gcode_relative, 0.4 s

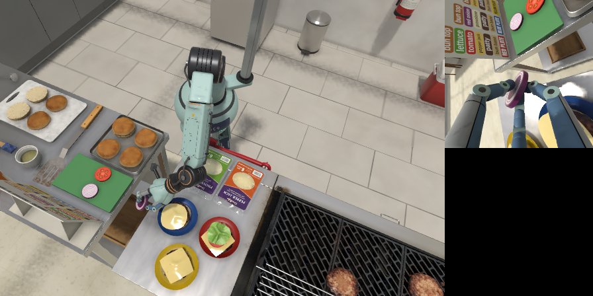R 443 -416 119, -16 -71 -69, 15 67 -72, 8, tips 0 -16 147, 8 6 145, -8 6 145. Base. Camera 901 -339 1121, -49 23 -84, 35 93 5

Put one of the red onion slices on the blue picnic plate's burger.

G91 G1 X29.9 Y49.0 Z7.6 A0.3 B-0.1 C16.2 S9.1
M100 (thumb) 0.0 -1.2 0.8
M100 (index) 1.0 0.8 1.6
M100 (middle) -1.3 0.7 0.8
